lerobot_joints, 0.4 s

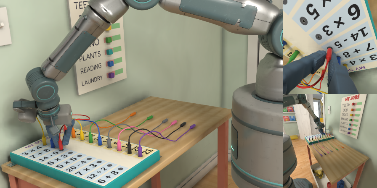R joints -14 64 71 -36 51 115, 712 54 61, 11 -44 -89, 97 24 0, 11. Torso joints 179. Base. Camera 187 1064 535, 23 -93 -29, -97 -22 -5
{"j1.pos": -14.0, "j2.pos": 64.5, "j3.pos": 71.1, "j4.pos": -36.0, "j5.pos": 50.5, "j6.pos": 115.0, "grip.pos": 12, "t1.pos": 179.3, "forward.pos": 0.0, "left.pos": 0.0, "turn_left.pos": 0.0}

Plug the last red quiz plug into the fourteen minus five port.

{"j1.pos": -13.9, "j2.pos": 66.0, "j3.pos": 70.2, "j4.pos": -36.1, "j5.pos": 50.0, "j6.pos": 115.2, "grip.pos": 0, "t1.pos": 178.7, "forward.pos": 0.2, "left.pos": -0.1, "turn_left.pos": 0.0}
